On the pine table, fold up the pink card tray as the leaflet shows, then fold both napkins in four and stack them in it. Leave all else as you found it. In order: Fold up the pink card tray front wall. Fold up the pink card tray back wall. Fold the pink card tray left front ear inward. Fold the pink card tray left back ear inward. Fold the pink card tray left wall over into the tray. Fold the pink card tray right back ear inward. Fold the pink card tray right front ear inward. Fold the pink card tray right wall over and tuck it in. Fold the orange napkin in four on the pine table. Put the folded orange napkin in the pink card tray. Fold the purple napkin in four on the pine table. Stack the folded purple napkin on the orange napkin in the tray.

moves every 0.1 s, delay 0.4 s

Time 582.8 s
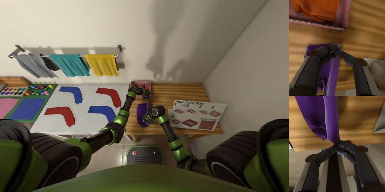C557 R510706316509600500600491503000t500495641i512507645m488506644e558657238 L508707379521595525598478503000t500503641i512494645m488494645e455649282 E500557

R517517499500500496500 L517516499503499499500
R517517498500500496500 L517516499
R517516499500500497500 L517515499502499499500
R517515499500500497500 L517515499502500499500
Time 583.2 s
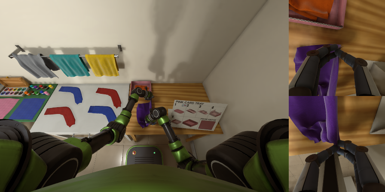C557 R516712316514599500599486503000t500495641i512507645m488506644e559657236 L514713379522594527597477503000t500503641i512494645m488494645e457648283 E500557

R517514499500500497500 L517514499502500499500
R516514499500500497500 L516513499503500499500
R515513499501500497500 L515513499
R514513498 L514513498502499499500
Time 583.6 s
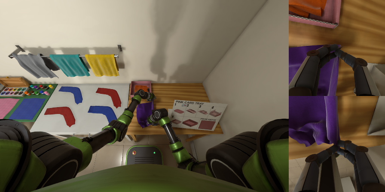C557 R522718315518598500598482503000t500495641i512507645m488506644e559656235 L520718379522593529597476503000t500503641i512494645m488494645e459647285 E500557

R513512498501500498500 L514512499502499499500
R513512499500500498500 L513512499
R512512499500500498500 L513512499
R511512499500500498500 L512511499502500500500
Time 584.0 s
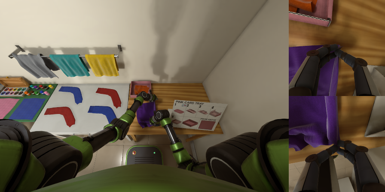C557 R528723315521598501598479503000t500495641i512507645m488506644e558656233 L526723379523592532597475503000t500503641i512494645m488494645e463645288 E500557

R510511499500500498500 L510511499
R510511498 L509510499
R509510499 L509509499501500500500
R508509499500500499500 L507508499
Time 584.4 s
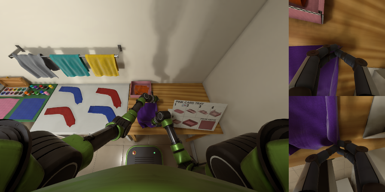C557 R532727315523597501597477503000t500495641i512507645m488506644e558656233 L530727379523591533597474503000t500503641i512494645m488494645e466643291 E500557

L505505499501499500500
hold
Lt500488494i500512494
R500500499
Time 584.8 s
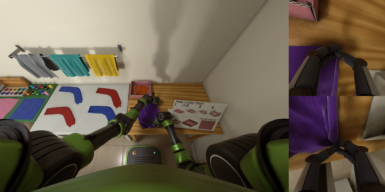C557 R535731315525597501597475503000t500495641i512507645m488506644e557656233 L533731379523591535597474503000t500503641i512494645m488494645e469640294 E500557

Lm500513494
Lt500489494
hold
Li500510495
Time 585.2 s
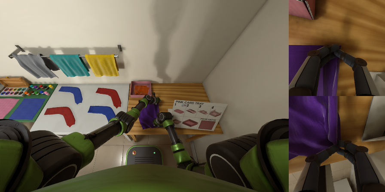C557 R536732315525597500597475503000t500495641i512507645m488506644e557656233 L534732379523591535597474503000t500501641i512497644m488494645e470639295 E500557

L499499499
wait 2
L498494498500501500500
L496489497499501501500
R499499499500500501500 L495484495499501502500t500494497i500506497m500509496
L493481494499500502500t500503502i500498501m500501500
L492480493499500503500t500510504i500493502m500495501
R500499499501500501500 L491480492498500503500t500512504i500492502m500493501
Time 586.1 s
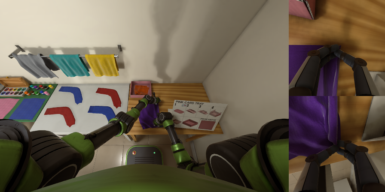C557 R536732315525597500597475503000t500495641i512507645m488506644e557656233 L534732379523591535597474503000t500501641i512497644m488494645e470640294 E500557

R500500499500500502500 L491482491498500503500
L490483491498500503500i500495501
R500500499500500502500 L489487489497500503500
R500499500 L488488487497500502500t500502500i500497500m500498500
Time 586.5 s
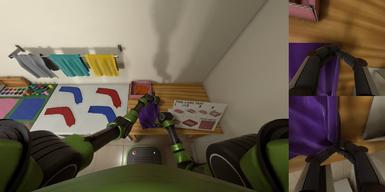C557 R536732315524597500597476503000t500495641i512507645m488506644e557656233 L532725377520592533597477503000t500509644i512492646m488491646e466645287 E500557

R500499499500500502500 L486490484496501502500
R500499499500500502500 L484490483497501503500t500502500i500498500m500498500
R500499499500500502500 L483490481496501503500m500498500
R500499499500500502500 L482491479496500503500t500502500i500498500m500498500
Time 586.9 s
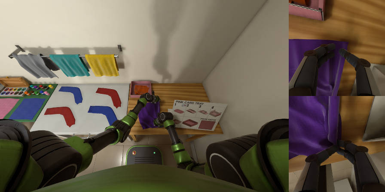C557 R536732315522598500597478503000t500495641i512507645m488506644e557656232 L528721374518594531598480503010t500514645i512487647m488487646e463648283 E500557

R500499499500500502500 L481491476496500503500t500502500m500498500
R500500499500500502500 L480492474496500503500t500503500i500497500m500498500
R500500499500500502500 L479492473496501503500t500502500i500498500m500498500
R500500499500500502500 L479493472496501503500t500502500i500498500m500498500
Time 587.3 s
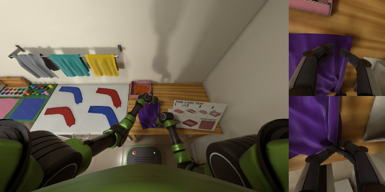C557 R536732315520598500598480503000t500495641i512507645m488506644e557656232 L523718369515595527599483503014t500516645i512485647m488485646e460650277 E500557

R500499499500500502500 L479494471496501503500m500498500
R500499499500500503500 L479495470495501504500t500502500i500498500m500498500
L480496470495500504500m500498500
R500500499500500503500 L482497470495500504500t500502500i500497500m500498500
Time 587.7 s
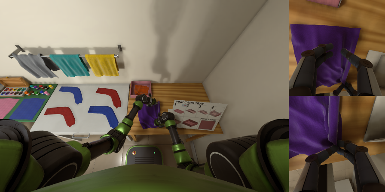C557 R536732315518598500598482503000t500495641i512507645m488506644e557656232 L517715361512597523599487503019t500519645i512483647m488483646e455653270 E500557

L484498470496500503500i500498500m500498500
R500500499500500502500 L485498470496501503500t500502500i500498500m500498500
R500499499500500502500 L486498471496501503500
R500499499500500502500 L487499471496501502500t500502500i500498500m500498500
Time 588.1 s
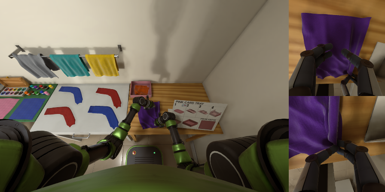C557 R536732315515599500599485503000t500495641i512507645m488506644e556656232 L511714352509598518599490503022t500520645i512481647m488481647e453655264 E500557

R500499500500500502500 L488500471496501502500t500502500
R501499500500500502500 L489501471496501502500t500502500i500497500m500497500
R501500500500500502500 L490501472496501502500t500502500i500498500m500498500
R500500499500500502500 L490501472496501502500t500502500i500498500m500498500
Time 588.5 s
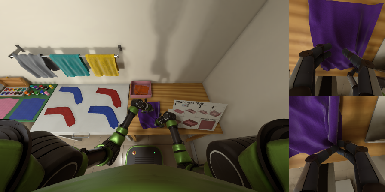C557 R536732315513599500599487503000t500495641i512507645m488506644e556656232 L507714343506599514600494503026t500522645i512479647m488479647e449656258 E500557

R500500499500500502500 L491502473496501502500
R500499499500500502500 L491502473496501502500t500502500i500498500m500498500
R500499499500500502500 L492502474
R500499499500500502500 L493503475497501501500t500502500i500497500m500497500
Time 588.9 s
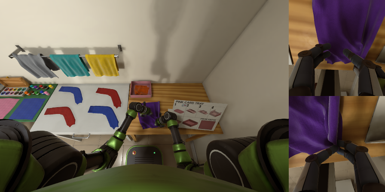C557 R537732316510599500599490503000t500495641i512507645m488506644e556656232 L503714333504600509600496502032t500525646i512476647m488476647e446657250 E500557

R500500499500500502500 L494503476497501501500i500498500m500498500
R500500499500500502500 L495503477497501501500t500502500i500498500m500498500
L495503478497501501500t500502500
L496503480497501501500t500503500i500498500m500498500
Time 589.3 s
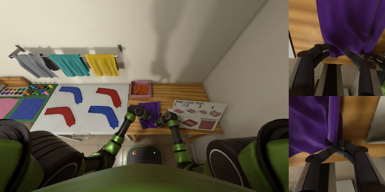C557 R537732316508600500600492503000t500495641i512507645m488506644e556656232 L500715325502600506600498501035t500527646i512474647m488474647e443657244 E500557

R500499499500500501500 L496503481t500502500
L497503483498501501500
hold
L499501493499500501500
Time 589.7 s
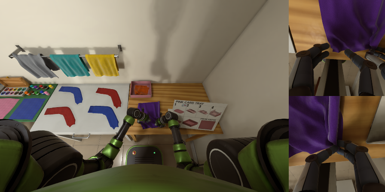C557 R537732316506600500600494503000t500495641i512507645m488506644e555656232 L498716318501600502600499500040t500529646i512472647m488472647e441657240 E500557

hold
hold
hold
hold
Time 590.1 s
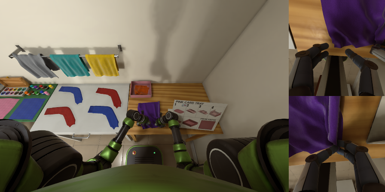C557 R537732316505600500600495503000t500495641i512507645m488506644e555656232 L498717314500600500600500499042t500530646i512471647m488471647e440657238 E500557

hold
L501502499
L503504499t500499500
L504507498500501500500
L505508498i500501500m500501500
L506510498
L507511498500501500500t500499500
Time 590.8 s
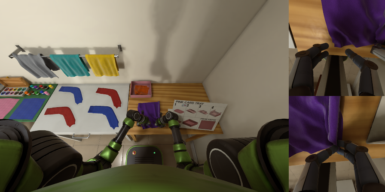C557 R537732316505600500600495503000t500495641i512507645m488506644e555656232 L498718314500600500600500500042t500530646i512471647m488471647e440657238 E500557

L506513498
L505514497500502500500t500499500i500501500m500501500
L505514498
L504514498t500499500i500501500
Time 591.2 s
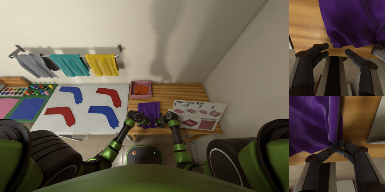C557 R537732316505600500600495503000t500495641i512507645m488506644e555656232 L500720314500600500600500499041t500529646i512472647m488472647e440657239 E500557

L503514498
L502514499501501500500t500499500i500501500m500501500
L501514499
L500514499
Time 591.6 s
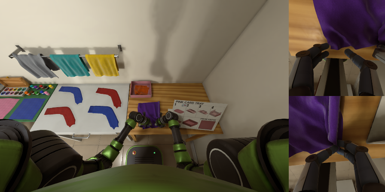C557 R537732316505600500600495503000t500495641i512507645m488506644e555656232 L501725313499600500600501497039t500529646i512473647m488473647e441657240 E500557

L500513499
L499512499i500501500m500501500
L500510499
L500509499
